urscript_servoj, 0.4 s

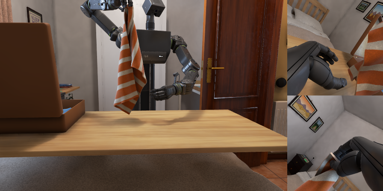R joints 25 137 -13 130 146 4 -11, 466 -287 1371, 67 21 -71, 68 21 71, 0, tips 14 41 100, 17 53 106, 5 51 106, -10 43 103, -23 44 92. L joints 50 1 -68 46 143 -39 -20, 530 -187 954, -48 -86 -18, -87 48 0, 42, tips 12 -12 105, 17 -66 105, 4 -67 105, -10 -68 102, -23 -69 92. Torso joints 794. Base. Camera 1439 -585 1090, -92 35 -15, 36 93 0
servoj([0.4412, 2.3956, -0.2336, 2.2612, 2.5510, 0.0745, -0.1990]) # right
rq_move(255) # right
set_thumb([0.014, 0.041, 0.100]) # right
set_index([0.017, 0.053, 0.106]) # right
set_middle([0.005, 0.051, 0.106]) # right
set_ring([-0.010, 0.043, 0.103]) # right
set_little([-0.023, 0.044, 0.092]) # right
servoj([0.8656, 0.0106, -1.1911, 0.7969, 2.4922, -0.6724, -0.3438]) # left
rq_move(121) # left
set_thumb([0.012, -0.012, 0.105]) # left
set_index([0.017, -0.066, 0.105]) # left
set_middle([0.004, -0.067, 0.105]) # left
set_ring([-0.010, -0.068, 0.102]) # left
set_little([-0.023, -0.069, 0.092]) # left
set_torso([0.794])
set_base([0.000, 0.000, 0.0000])

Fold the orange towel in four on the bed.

set_thumb([0.018, 0.066, 0.084]) # right
set_index([0.016, 0.027, 0.094]) # right
set_middle([0.004, 0.037, 0.100]) # right
servoj([0.7997, -0.0108, -1.1630, 0.8156, 2.4775, -0.5595, -0.3822]) # left
rq_move(103) # left
set_thumb([0.012, -0.009, 0.105]) # left
set_index([0.017, -0.070, 0.105]) # left
set_middle([0.004, -0.070, 0.105]) # left
set_ring([-0.010, -0.070, 0.102]) # left
set_little([-0.023, -0.072, 0.092]) # left
set_base([0.000, 0.000, 0.0004])
